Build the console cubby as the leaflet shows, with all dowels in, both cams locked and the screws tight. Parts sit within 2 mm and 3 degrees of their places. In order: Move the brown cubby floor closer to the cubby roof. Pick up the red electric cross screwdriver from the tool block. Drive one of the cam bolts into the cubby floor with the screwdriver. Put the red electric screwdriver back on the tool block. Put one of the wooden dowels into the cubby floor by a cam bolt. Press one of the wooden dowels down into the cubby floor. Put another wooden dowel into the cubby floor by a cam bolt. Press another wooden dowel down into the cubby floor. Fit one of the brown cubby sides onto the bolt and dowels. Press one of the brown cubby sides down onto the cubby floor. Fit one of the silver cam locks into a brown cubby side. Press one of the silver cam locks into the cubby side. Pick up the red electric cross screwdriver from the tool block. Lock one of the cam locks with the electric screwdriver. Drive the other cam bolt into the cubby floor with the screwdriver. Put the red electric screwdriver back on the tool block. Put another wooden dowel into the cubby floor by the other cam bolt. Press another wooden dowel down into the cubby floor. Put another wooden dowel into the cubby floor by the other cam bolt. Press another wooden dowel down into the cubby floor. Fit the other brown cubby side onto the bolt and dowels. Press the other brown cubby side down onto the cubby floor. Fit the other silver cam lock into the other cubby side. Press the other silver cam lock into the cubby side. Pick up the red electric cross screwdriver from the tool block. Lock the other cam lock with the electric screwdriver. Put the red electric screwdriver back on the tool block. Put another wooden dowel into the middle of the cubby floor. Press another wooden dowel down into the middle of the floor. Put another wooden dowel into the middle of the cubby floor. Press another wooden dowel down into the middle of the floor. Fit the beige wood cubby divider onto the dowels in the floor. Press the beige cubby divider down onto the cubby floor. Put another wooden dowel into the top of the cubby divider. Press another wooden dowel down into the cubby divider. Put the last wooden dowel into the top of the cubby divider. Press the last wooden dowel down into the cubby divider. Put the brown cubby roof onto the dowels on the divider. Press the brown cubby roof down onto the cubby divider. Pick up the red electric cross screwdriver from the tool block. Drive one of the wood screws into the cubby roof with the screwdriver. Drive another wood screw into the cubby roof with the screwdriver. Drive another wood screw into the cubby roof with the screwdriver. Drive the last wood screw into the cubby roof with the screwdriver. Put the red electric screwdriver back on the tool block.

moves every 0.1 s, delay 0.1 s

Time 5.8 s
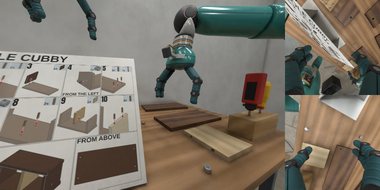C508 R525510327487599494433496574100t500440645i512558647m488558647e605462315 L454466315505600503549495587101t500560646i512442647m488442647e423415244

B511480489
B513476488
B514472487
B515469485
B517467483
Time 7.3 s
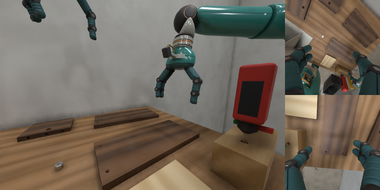C508 R525510327487599494433496574100t500440645i512558647m488558647e604462314 L454466315505600502549496587101t500560646i512442647m488442647e422415243

B511479489
B509483491
B506488494
B504493496
hold
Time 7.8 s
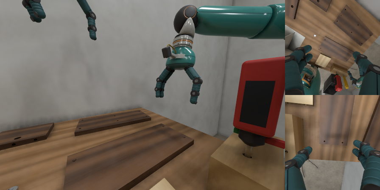C508 R525511327487599494433496574100t500440645i512558647m488558647e605462314 L454466315505600502549496587101t500560646i512442647m488442647e422415244

hold
hold
hold
hold
R497501503499503500500 L497501503500496500500
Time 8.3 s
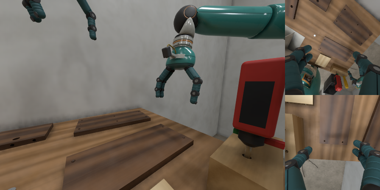C508 R525510327487599494433496574100t500440645i512558647m488558647e605462315 L454466315505600502549496587101t500560646i512442647m488442647e423415245

R494502505499507500500 L494502507500491499500
R491504508498510500500 L489505512500484498500
R488506510498513500500 L485508517500477497500
R485507514497518500500 L482511521499472496500
R482508517496522501500 L481512523499470495500
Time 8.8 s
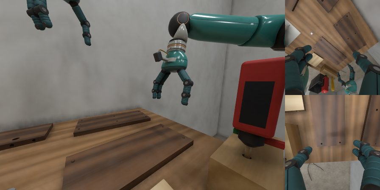C508 R520512331486599493448498585100t500440645i512558647m488558647e602467319 L449468322507600504522495597101t500560646i512442647m488442647e423418247

R480508519495523501500 L481514523499469495500
R479508519495524500500 L482515523499469495500
R480509519495524500500 L483518522498469495500
R480509520495524500500 L485520522498469495500
R481509520495524500500 L487522521497469495500
